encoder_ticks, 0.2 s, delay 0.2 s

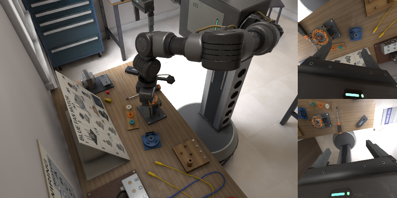R joints 155 21 -120 129 -48 45 -161, 357 -149 375, 0 0 -100, 0 -100 0, 110. L joints 114 19 -113 101 -71 19 128, 523 149 200, 0 -1 -100, 68 73 -1, 92. Torso joints 701. Base. Camera 819 681 895, -33 -59 -74, -85 53 -5
3811,2292,686,3521,1501,2555,216,110,3340,2262,767,3201,1241,2266,3509,92,701,0,0,2048

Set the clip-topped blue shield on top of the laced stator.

3812,2292,686,3520,1500,2556,215,110,3259,2296,714,3135,1278,2196,3563,92,700,0,0,2048
